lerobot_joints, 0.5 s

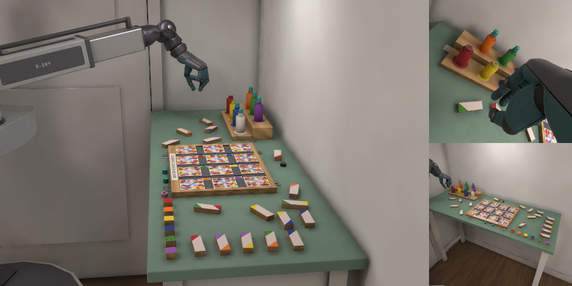R joints -45 98 171 -24 -70 42, 611 485 142, 0 0 -100, 100 10 0, 11, tips 15 35 122, 24 61 123, 6 61 123, -9 31 78, -18 32 70. Torso joints 550. Base. Camera 988 -1243 557, -17 93 -34, 98 18 0
{"j1.pos": -45.4, "j2.pos": 98.2, "j3.pos": 170.6, "j4.pos": -24.2, "j5.pos": -70.0, "j6.pos": 42.5, "grip.pos": 11, "thumb_x.pos": 14.8, "thumb_y.pos": 35.0, "thumb_z.pos": 122.1, "index_x.pos": 23.9, "index_y.pos": 60.6, "index_z.pos": 122.5, "middle_x.pos": 5.9, "middle_y.pos": 60.6, "middle_z.pos": 122.6, "ring_x.pos": -9.1, "ring_y.pos": 31.5, "ring_z.pos": 78.1, "little_x.pos": -18.2, "little_y.pos": 32.3, "little_z.pos": 69.8, "t1.pos": 550.3, "forward.pos": 0.0, "left.pos": 0.0, "turn_left.pos": 0.0}

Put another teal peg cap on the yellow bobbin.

{"j1.pos": -40.5, "j2.pos": 97.5, "j3.pos": 119.9, "j4.pos": -30.7, "j5.pos": -77.0, "j6.pos": 57.4, "grip.pos": 24, "thumb_x.pos": 14.9, "thumb_y.pos": 29.8, "thumb_z.pos": 122.1, "index_x.pos": 23.9, "index_y.pos": 66.0, "index_z.pos": 123.0, "middle_x.pos": 5.8, "middle_y.pos": 66.5, "middle_z.pos": 122.6, "ring_x.pos": -9.2, "ring_y.pos": 31.4, "ring_z.pos": 77.5, "little_x.pos": -17.8, "little_y.pos": 32.8, "little_z.pos": 69.5, "t1.pos": 550.3, "forward.pos": 0.0, "left.pos": 0.0, "turn_left.pos": 0.0}
